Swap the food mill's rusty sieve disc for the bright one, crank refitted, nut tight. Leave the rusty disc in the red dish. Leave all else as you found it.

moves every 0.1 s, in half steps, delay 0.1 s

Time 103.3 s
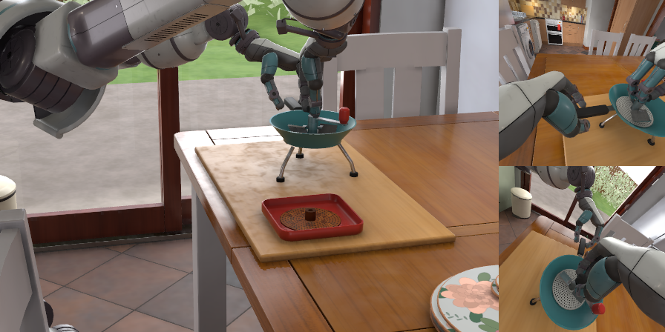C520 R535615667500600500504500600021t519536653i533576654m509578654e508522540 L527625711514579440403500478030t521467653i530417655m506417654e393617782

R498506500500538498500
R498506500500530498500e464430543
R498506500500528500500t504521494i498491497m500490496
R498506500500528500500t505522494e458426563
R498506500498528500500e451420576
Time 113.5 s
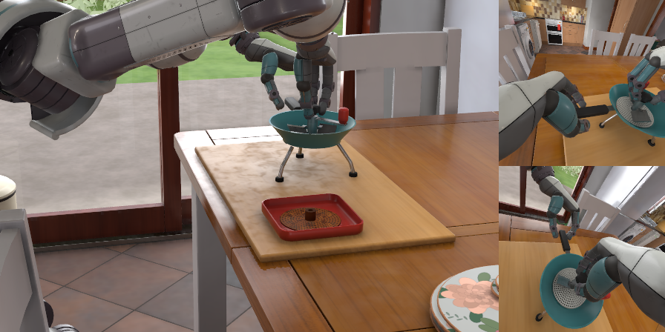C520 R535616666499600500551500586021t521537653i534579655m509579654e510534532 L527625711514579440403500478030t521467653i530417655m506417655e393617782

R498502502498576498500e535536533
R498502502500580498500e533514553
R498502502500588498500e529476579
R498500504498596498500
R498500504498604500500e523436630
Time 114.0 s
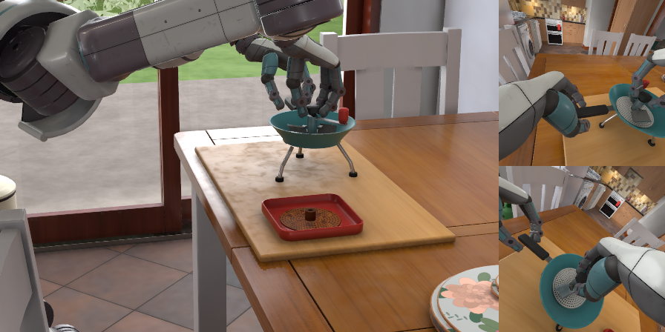C520 R535616666499600501595501531021t522537653i534579655m509579654e516537541 L527625711514579441403500478030t521467653i530417655m506417655e393617782

R498500504498612500500
R500500504496618500500
R500500504496622500500e511462644
R499500506496622500500
R502500504496620500500
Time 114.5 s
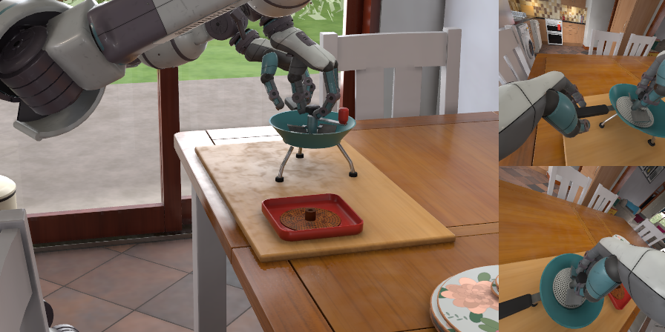C520 R535616667500600502577502436021t522537653i534579655m509579654e521524573 L527625711514579440403500477030t521467653i530417655m506417655e393617782

R500498504496584500500
R500498504496538500500
hold
hold
hold
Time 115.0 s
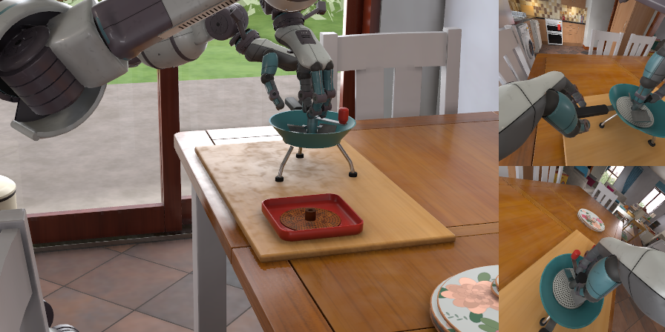C520 R535616667500600500538500408021t522537653i534579655m509579654e522522588 L527625711514579441403500477030t521467653i530417655m506417655e393617782

Rt502508498i499495498m500496498
Rt501503499i500498499m500498499
Rt500499500i500500501m500499500
Ri500500501m500501500
R500500502500498500500t500499500i500501500
R500500502500496500500t500499500m500501500
R500498500500490500500t500498500i500502499m500502500
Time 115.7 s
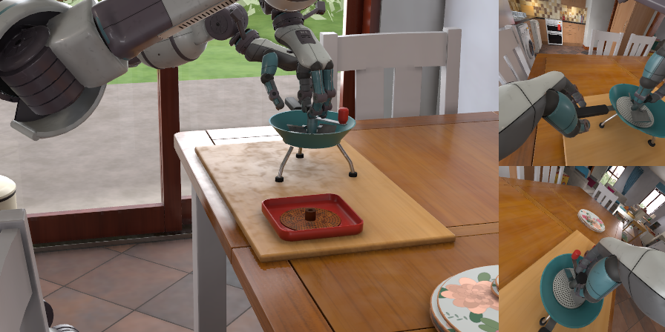C520 R535616667500600500539500408025t521536653i534582655m509581655e522522588 L527625711514579440403500477030t521467653i530417655m506417655e393617782

R500498500500482500500t500495500i499506499m500506499
R500496500500462500500m500506499
R498498498500440500500i500503500m500503500
R498498498500412500500
R498500496500390500500i500499500
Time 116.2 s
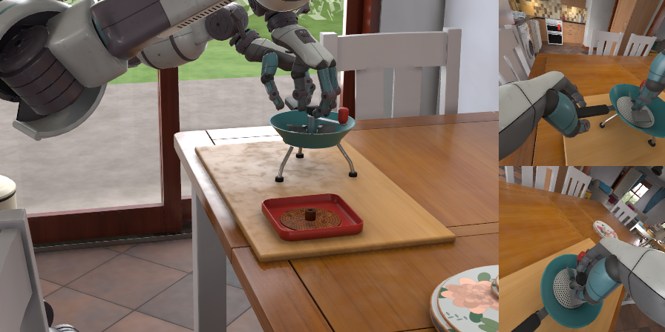C520 R535615667500600500567500426036t521531653i534587655m509587654e521521584 L527625712514579440403500477030t521467653i530417655m506417655e393617782

R498500496500378500500t500499501m500499500e493532369
R498500496502378500500
R500500496502384500500
R500502496502392500500
R500502498502400500500
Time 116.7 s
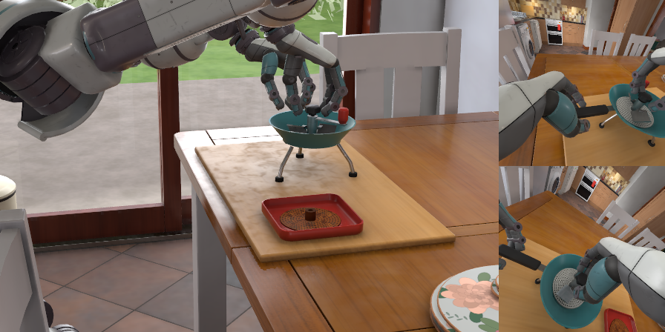C520 R535615667500600499598500519036t521530654i534586655m509586654e518529554 L527625711514579440403500477030t521467653i530417655m506417655e393617782

R500502496502408502500
R500500496504414502500
R502500498504422502500
R502502498502428502500
R502502500502430502500
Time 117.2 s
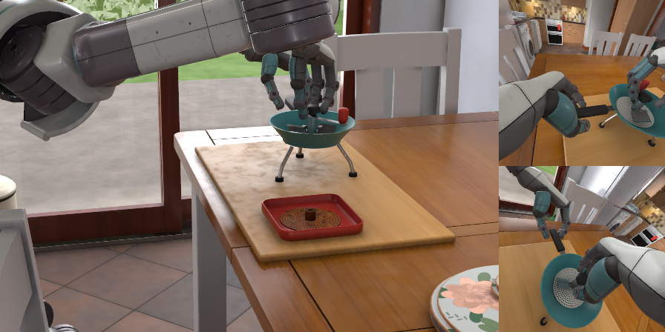C520 R534615666501600499558501582036t521530654i534586654m509586654e513542532 L527625711514579440403500477030t521467653i530417655m506417655e393617782

R502500500502430502500
R502500498502432502500
R502500498502432502500e513528509
R502500500500432502500
R504502500500428502500
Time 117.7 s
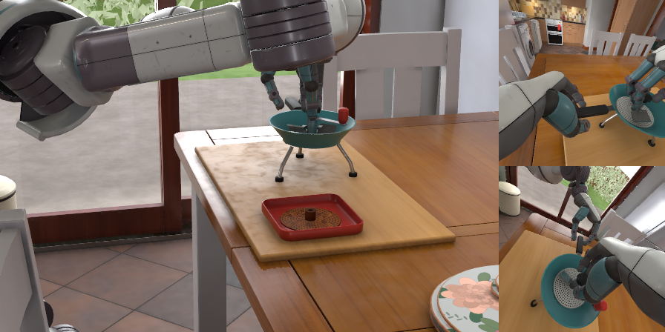C520 R535615666501600500501500600036t521530654i534586654m509586654e514548530 L527625711514579441403500477030t521467653i530417655m506417655e393617782

R502500500500424502500
R502500500500420504500
R502500502498412504500
R504500504498400502500
R504500504498390502500e543498608
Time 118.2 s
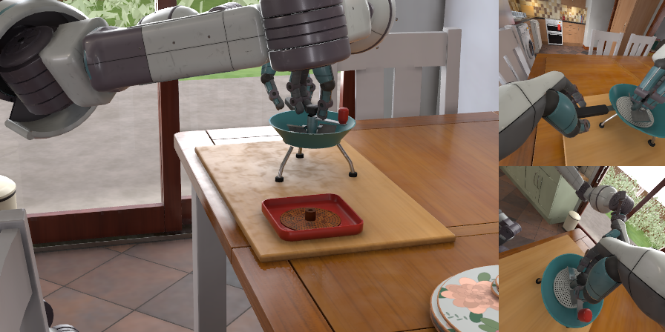C520 R535615666501600500436500576036t521530654i534586654m509586654e521551541 L527625711514579441403500477030t521467653i530417655m506417655e393617782

R502500504498382502500
R502500504498378502500
R501498506496376500500
R499498506496376500500
R497496506496376500500
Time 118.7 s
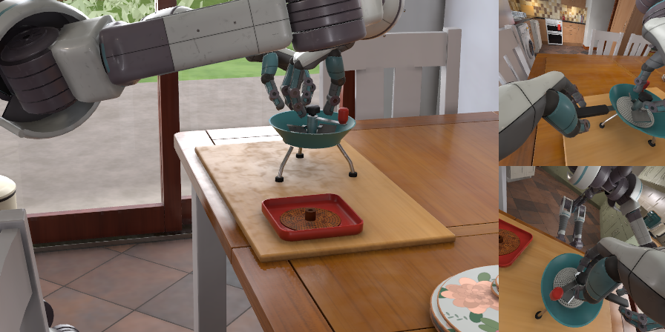C520 R536615667500600502401501483036t521530654i534586654m509586654e530549568 L527625711514579441403500477030t521467653i530417655m506417655e393617782

R498498504496376500500
R496498504496376498500
R496498504496390498500e494470546
R498498502496434498500
R498498500496476498500
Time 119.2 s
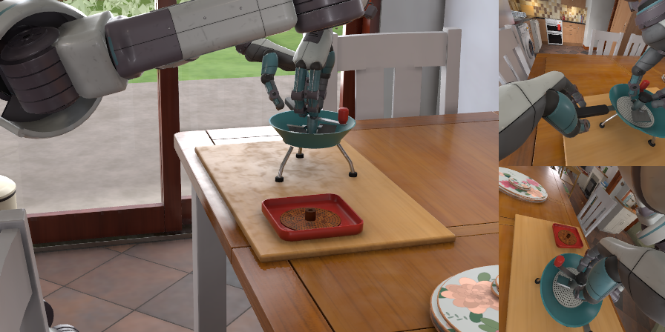C520 R536615668499600501462501407036t521530654i534586654m509586654e531545586 L527625711514579440403500478030t521467653i530417655m506417655e393617782

hold
hold
hold
R500502500t500502500
R500504500t500505500i500496500m500496500
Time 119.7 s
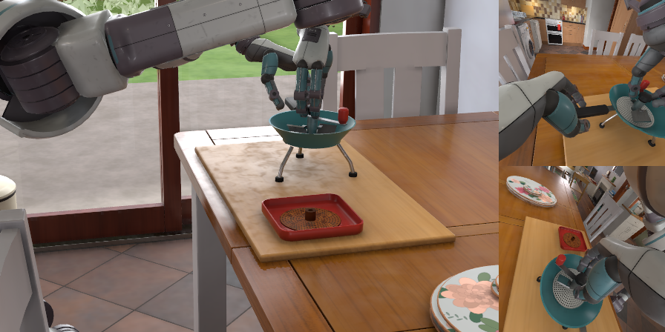C520 R536615667500600500466500406036t521530654i534586654m509586654e530543587 L527625711514579440403500477030t521467653i530417655m506417655e393617782

Rt500506500i500495500m500495500
Rt500505500i500495500m500495500
R500502500500508500500t500505500i500495500m500495500
R500500500500520500500t500502500i500499500m500499500
R502502500500544500500t501506498i499498499m500497499
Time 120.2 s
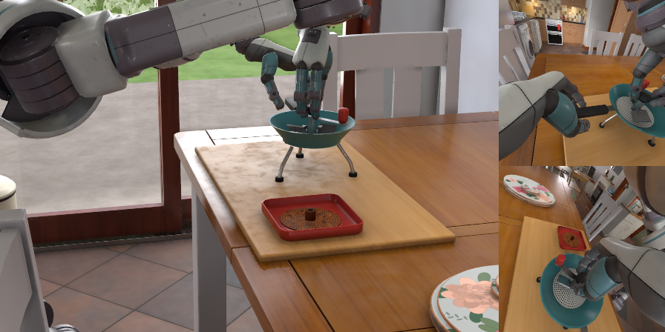C520 R536615667500600500462500407024t521536654i534581655m509581655e530543588 L527625711514579440403500477030t521467653i530417655m506417655e393617782

R502502498500568500500t501511496i499496498m500495497
R502502498502594500500t502512496i499494498
R502500496502612500500t502512497i499494499m500494498
R500500496502622500500
R500500496502624500500
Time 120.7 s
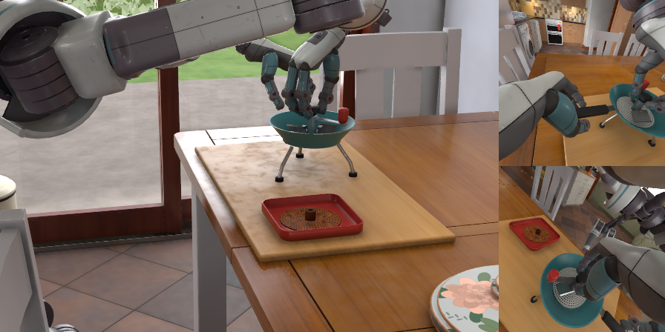C520 R536616667501600499410500457022t521538653i534581654m509580654e530544581 L527625711514579440403500477030t521467653i530417655m506417655e393617782

R498502496502624500500
R498502496504624502500
R498504496504624500500e467516371
R496502496504620500500
R496502496504608500500
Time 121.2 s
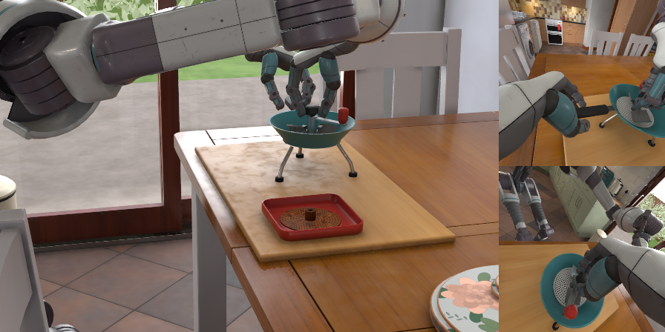C520 R536616666500600498420502559022t520538653i533580654m509580654e525546555 L527625711514579440403500477030t521467653i530417655m506417655e393617782

R496504498504596500500
R496504498504588498500
R496502500504578498500
R496502500502570498500
R496504500502566498500e474476472
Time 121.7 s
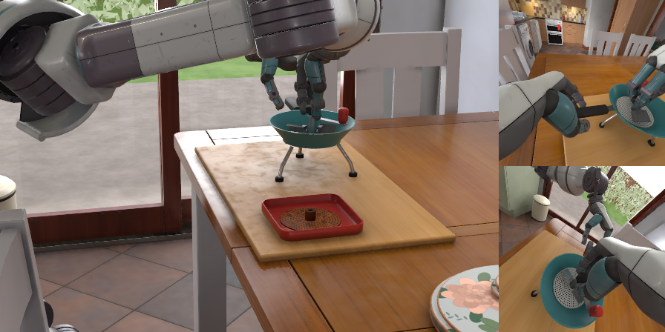C520 R535616666499600500486500599022t520538653i533580654m509580654e515545534 L527625711514579440403500478030t521467653i530417655m506417655e393617782

R496502500500566498500
R496502500500564498500
R498502502500564498500e486458505
R498502502500562498500t504512497e493470509
R498502502500566498500e509502513
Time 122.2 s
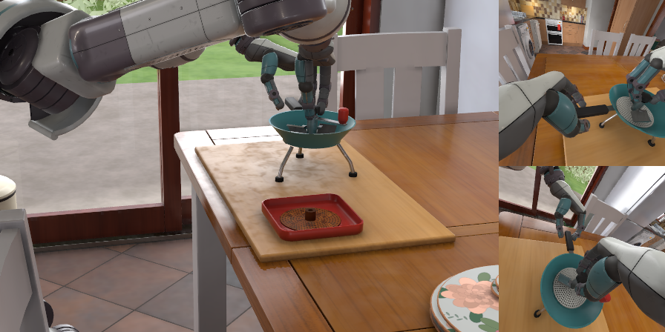C520 R535616666499600500542500591022t520538653i533580654m509580654e510536531 L527625711514579440403500478030t521467653i530417655m506417655e393617782

R498502502500572498500e522524520
R498502502500578498500e533536533
R498502502498584498500e537514557
R498502504498592498500
R498500504498598498500
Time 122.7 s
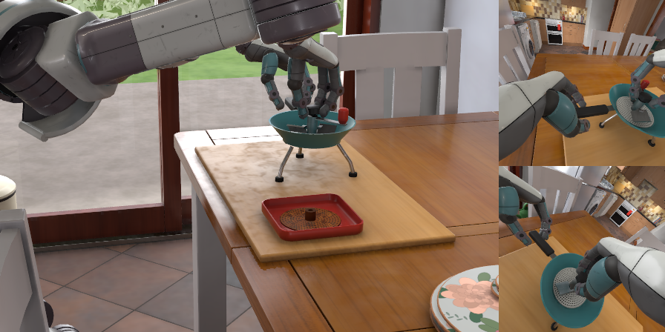C520 R535616666499600501589501546022t521538653i533580655m509580654e515539538 L527625711514579441403500477030t521467653i530417655m506417655e393617782

R500500504498604498500e521432630
R500500504498612500500
R502500504496618500500e517454646
R502500504496622500500
R502500504496622500500
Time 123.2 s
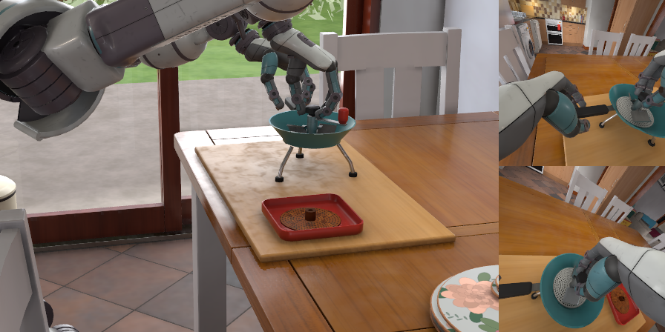C520 R535616667499600502588502453022t521538653i533580655m509580654e521526567 L527625711514579440403500477030t521467653i530417655m506417655e393617782

R502500504496618500500e499478606
R502498502496580500500
R500498502496536500500
hold
hold
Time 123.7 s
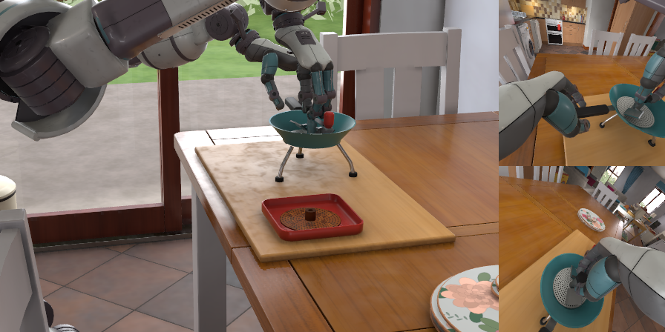C520 R535616667500600500538500408022t521538653i533581655m509580654e521522588 L527625711514579440403500477030t521467653i530417655m506417655e393617782

Rt502509498m499496499
R502500500500498500500t501503499i500498499m500498499
Rt500499500i500501500m501500500
R500500500500498500500m500501500
R500500500500498500500i500501500m500501500
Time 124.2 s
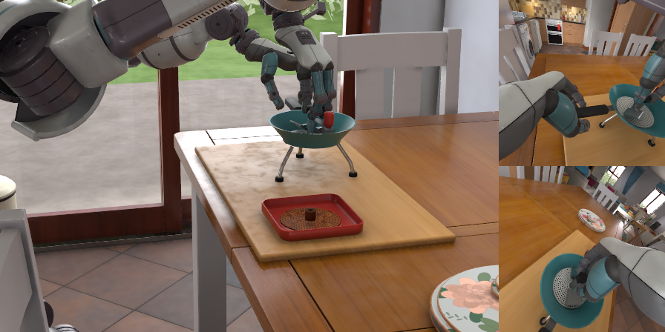C520 R535616667500600500539500408024t521536653i534581655m509581654e521522588 L527625711514579440403500477030t521467653i530417655m506417655e393617782

R500500500500496500500t500499500i500501500m500501500
R500498500500492500500t500498500i500503500m500503500
R500496500500484500500t500494500i500505500m500506500
R500496500500462500500i500503500
R498496498500438500500m500502500e498500456
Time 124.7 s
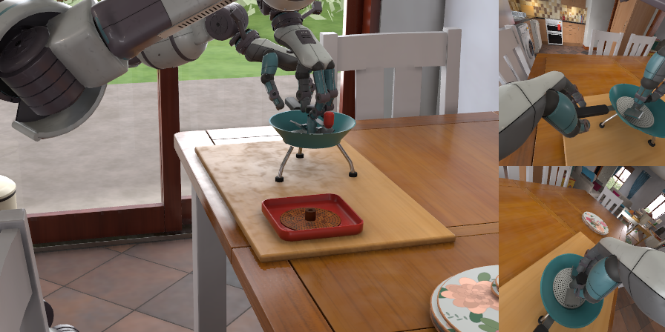C520 R535616667500600500547500412033t521532653i534586655m509586654e521522587 L527625711514579440403500477030t521467653i530417655m506417655e393617782

R498498496500412500500
R498500496500390500500m500499500
R498502496500378500500e493534371
R498500496502378500500
R498500496502384500500
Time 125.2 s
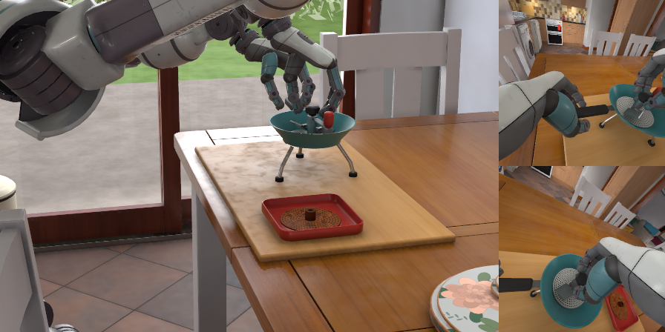C520 R535615667500600499598500480036t521530653i534586655m509586654e520524568 L527625711514579440403500477030t521467653i530417655m506417655e393617782

R500500496502390500500
R500500498502400500500
R500502498504410500500
R500502498504416502500
R502500498502420502500
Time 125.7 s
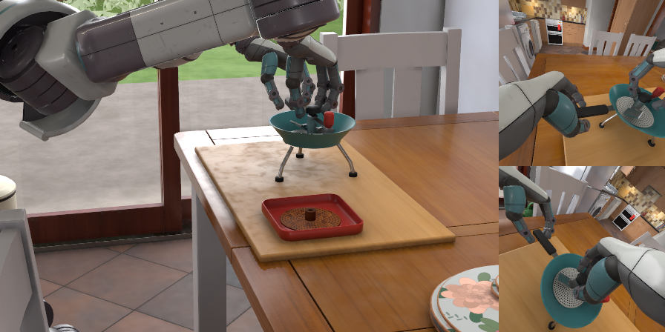C520 R534616667500600499578501563036t521530653i534586655m509586654e515538538 L527625711514579440403500477030t521467653i530417655m506417655e393617782

R502500498502426502500
R502500498502430502500
R502502498502432502500
R502500498502432502500
R502500500502432502500
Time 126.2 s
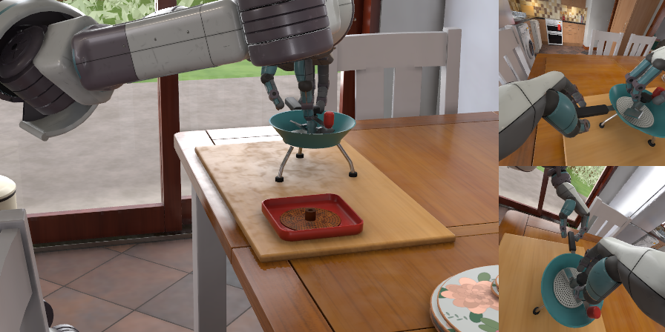C520 R535616666501600499525501597036t521530653i534586655m509586654e513546529 L527625711514579440403500477030t521467653i530417655m506417655e393617782

R502500500502430502500e519526518
R502502500500428502500
R504502500500424502500
R504500502500420502500
R502500502498412502500
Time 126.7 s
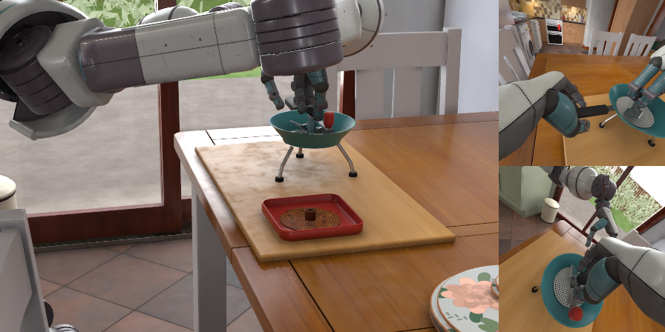C520 R535616666501600500462500593036t521530653i534586655m509586654e517551534 L527625711514579441403500477030t521467653i530417655m506417655e393617782

R502500502498400502500
R502498504498390502500e543498608
R502498504498382502500
R502498504496378502500
R501498506496376502500
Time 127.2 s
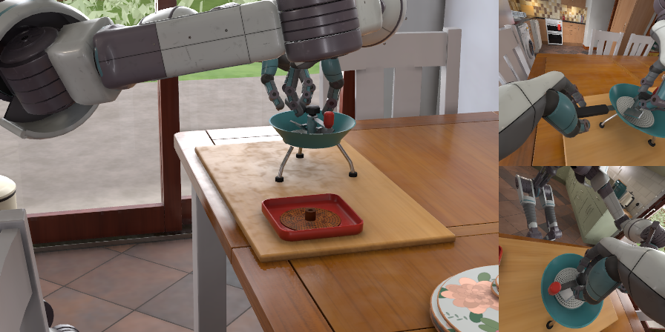C520 R536615666501600502403500526036t521530653i534586655m509586654e527551556 L527625711513579441403500477030t521467653i530417655m506417655e393617782

R499498506496376500500
R499498506496376498500
R498498504496376498500
R496498502496376498500
R498498502496390498500e494470546
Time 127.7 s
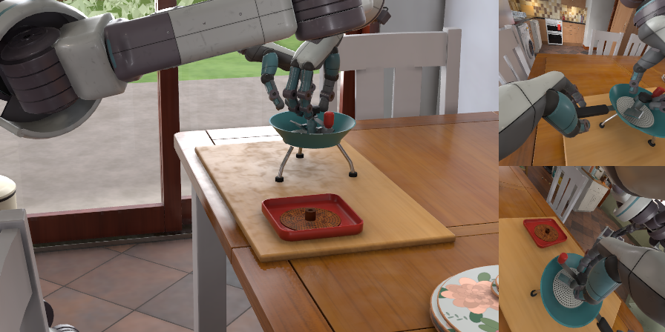C520 R536615667500600502432501427036t521530653i534586655m509586654e531547581 L527625711514579440403500478030t521467653i530417655m506417655e393617782

R498498502496434498500
R498498500496476498500
R500500498
R502500500498500500500
hold
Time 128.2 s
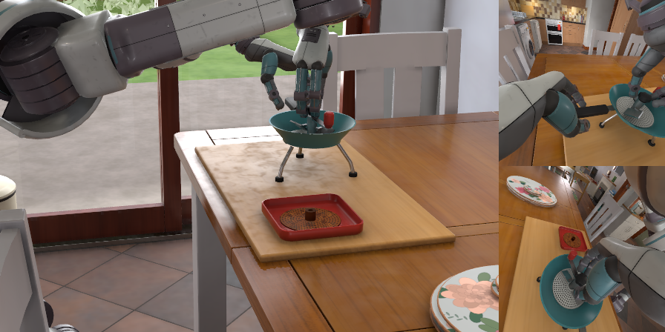C520 R536615667500600500466500406036t521530653i534586655m509586654e530543587 L527625711514579440403500477030t521467653i530417655m506417655e393617782

Rt500502500i500498500m500498500
R500504500t500504500i500495500m500495500
Rt500504500i500495500m500495500
Rt500504500i500495500m500495500
R500502500500502500500t500503500i500495500m500495500
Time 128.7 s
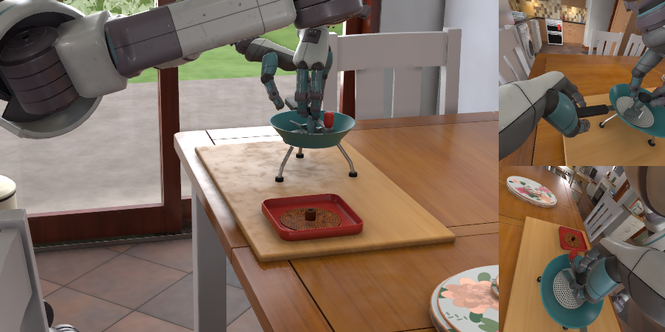C520 R536616667500600500466500406027t521534653i534581655m509582655e530543588 L527625711514579440403500477030t521467653i530417655m506417655e393617782

R500502500500510500500t500503500m500500499
R502502500500524500500t500499500i500499499m500499499
R502502500502548500500t501504499i499498499m500496499
R502502500502574500500t501508498i499496499m500494499
R502500498502598500500t501509498i499495499m499494498
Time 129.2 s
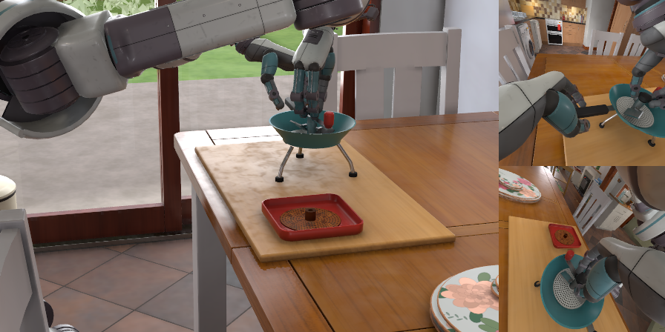C520 R536616667500600500445500417024t521536653i534579654m509581655e530544587 L527625711514579440403500477030t521467653i530417655m506417655e393617782

R502502498500614500500t501509498i499494499m499493498
R502502498502622500500t501510497i499494498
R500502498502624500500t501511497
R500502496504624502500m500494498
R500502496504624502500
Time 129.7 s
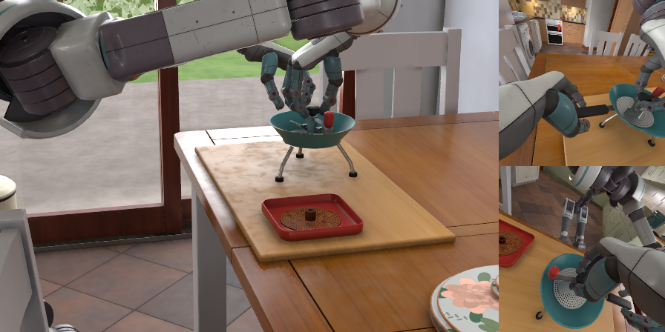C520 R536616667501600499400501502022t522536653i534578654m509579654e529545571 L527625711514579440403500477030t521467653i530417655m506417655e393617782

R498504496504624500500e465518368
R498502498502620500500
R498502498504610500500
R498504498504598498500
R498504498504588498500
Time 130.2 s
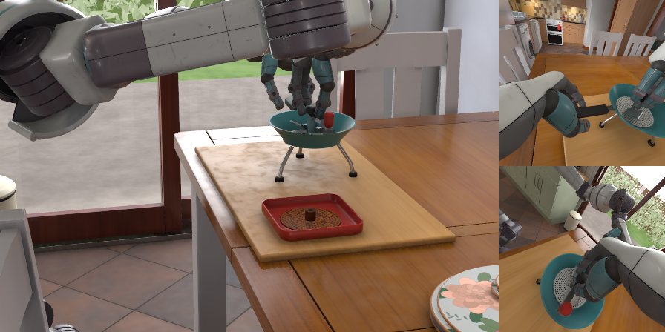C520 R535616666500600499450501586022t521537653i534578654m509580654e521547543 L527625711514579440403500477030t521467653i530417655m506417655e393617782

R498502498502576498500
R498502498502570498500
R498502500502566498500e476474474
R498502500502566498500
R498502498500564498500
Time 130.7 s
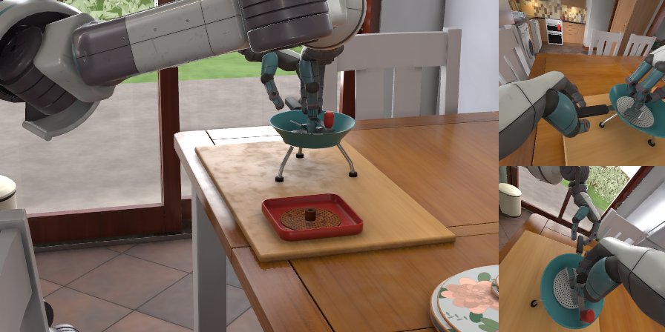C520 R535616667500600500512500599022t521537652i534578654m509580654e513542531 L527625711514579440403500477030t521467653i530417655m506417655e393617782

R498502500500564498500
R498502500500564500500e495476510
R498502500500568498500e513512513
R498502500500574498500e528536523
R498502500500580498500e533526539
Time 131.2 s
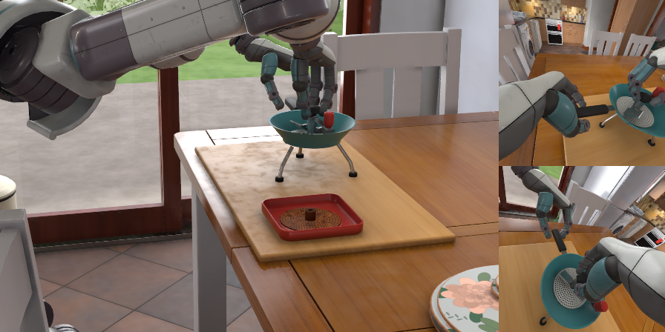C520 R535616667499600500564500576022t521537652i534579654m509580655e511536533 L527625711514579440403500477030t521467653i530417655m506417655e393617782

R498502500498586500500e530488567
R498500502498592500500
R498500502498600498500t499510498
R500500502498612498500e520432638
R500500502496620500500
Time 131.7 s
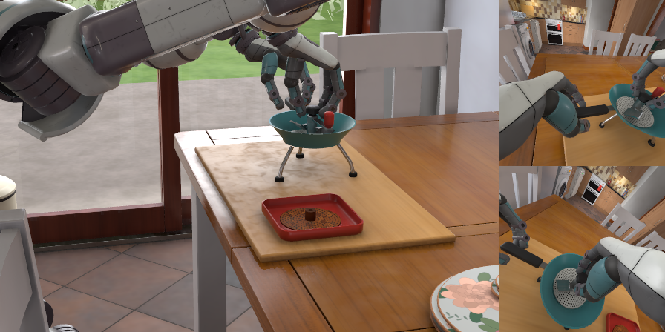C520 R535616667499600502600501507022t522537653i534579654m509580654e518532550 L527625711514579440403500478030t521467653i530417655m506417655e393617782

R500500502496622500500
R500500502496622500500e510472633
R500500502496624500500
R500500502496606500500
R500498502496562500500e504502549
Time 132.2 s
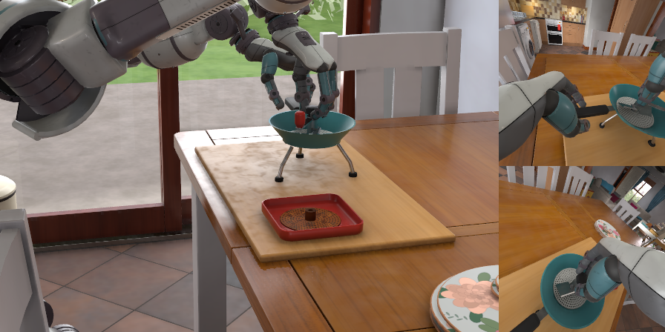C520 R535616667500600501554501416022t521537653i534578654m509580654e521522582 L527625711514579440403500478030t521467653i530417655m506417655e393617782

hold
hold
hold
hold
R498500500t501506498i500497499m500496498
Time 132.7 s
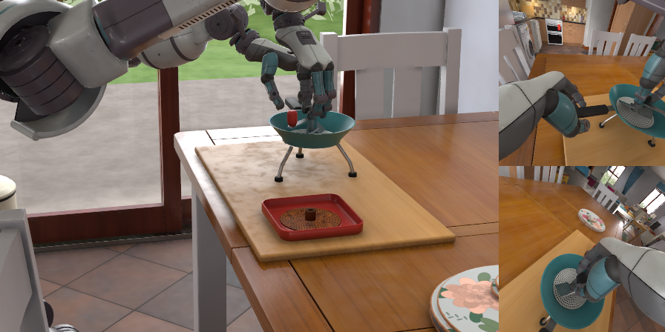C520 R535616667500600500539500408022t520537653i534578654m509580655e522523588 L527625711514579440403500477030t521467653i530417655m506417655e393617782

Rt500501500i500499500m500499500
Rt500499500i500501500m500501500
R498500500500498500500
Rt500499500i500501500m500501500
R498500500500496500500t500499500i500501500m500501500
R500498500500492500500t500496500i499504500m500504500
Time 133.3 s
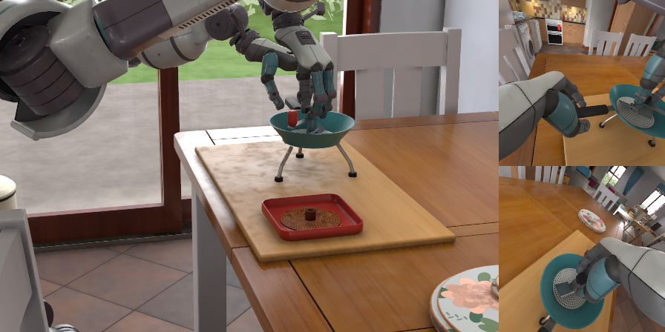C520 R535616667500600500540500408026t520535653i534580654m509582655e522522588 L527625711514579440403500477030t521467653i530417655m506417655e393617782

R500496500500484500500t500495500i499506500m500505500
R498496500500462500500t501496500m500503500
R498496500500440500500i500502500e498500456
R498498498500414500500
R500500498500396500500
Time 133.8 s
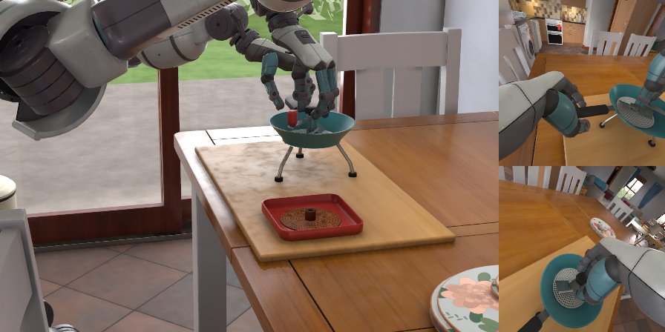C520 R535615667500600500562500421036t521530653i533586654m509586655e521522583 L527625711514579440403500477030t521467653i530417655m506417655e393617782

R498500496502386500500e493530379
R498500496502384500500
R498502496502386500500
R500500496502390500500
R500500496502398500500
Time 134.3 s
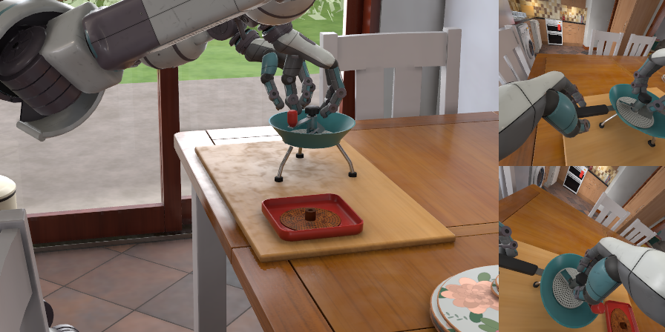C520 R534616667500600499600500506036t521530653i533586654m509586655e519529555 L527625711514579440403500477030t521467653i530417655m506417655e393617782

R500500498504404500500
R500502498504412502500
R502502498504420502500
R504500498502428500500
R502500500502430502500
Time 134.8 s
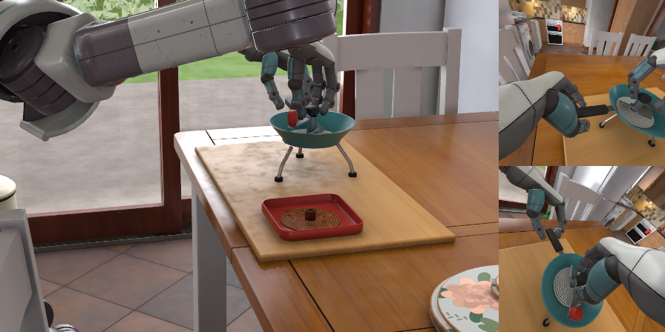C520 R534616667500600499564501577036t521530653i533586654m509586655e514543532 L527625711514579440403500477030t521467653i530417655m506417655e393617782

R502500500502430502500
R502500500502432502500e507532495
R504500498502432502500
R504502498500430502500e519530516
R502500500500428502500
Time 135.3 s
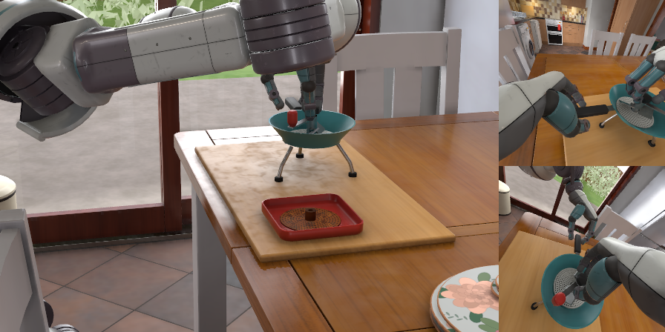C520 R534616666501600500509500600036t521530653i533586654m509586655e514549529 L527625711514579441403500477030t521467653i530417655m506417655e393617782

R502502502500426504500
R502500502500420504500
R504500502498410502500
R504500502498402502500
R502500504498392502500
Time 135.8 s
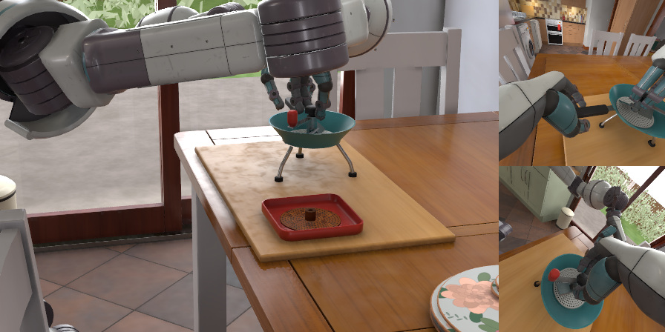C520 R535616666501600500443500583036t521530653i533586654m509586655e521552540 L527625711514579441403500477030t521467653i530417655m506417655e393617782

R502500504498386502500e540500614
R502498504498384502500
R502498504496398502500
R502498504496438500500
hold
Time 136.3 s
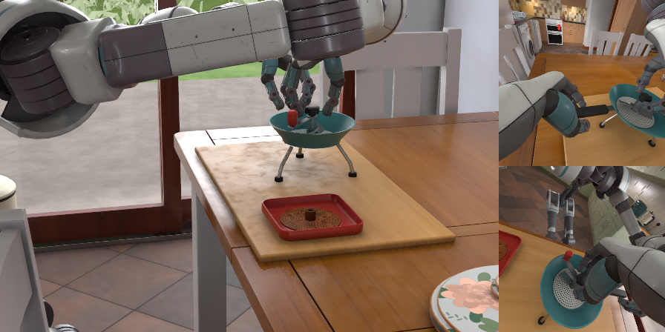C520 R536616667500600502400500502036t521530653i533586654m509586655e530551566 L527625711514579440403500477030t521467653i530417655m506417655e393617782

hold
hold
R500500500
Rm500499499 Lt500499500m500501500
Rt500504500i500497500m500495499 Lt500496500i500504500m500504500
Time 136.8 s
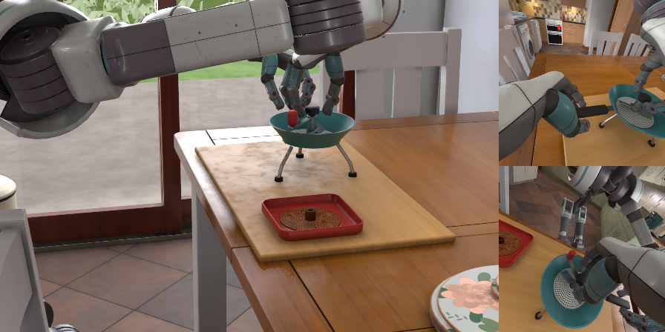C520 R536615667500600500400500492036t521530653i533586654m509586655e530551569 L527625711514579440403500477030t521467653i530417655m506417655e393617782

R500502498500498500500t500507500i500493500m500492500 Lt500495500i500505500m500505500
Rt500510500i500490500m500494500 Li500505500m500502500
Rt500503500i500496500m500501500 Lt501500500i500502500
Rm500498500 Lt501489497i500509497m500505498
Rt502521493i498490496m499488495 Lt503475492i499518494m500510496
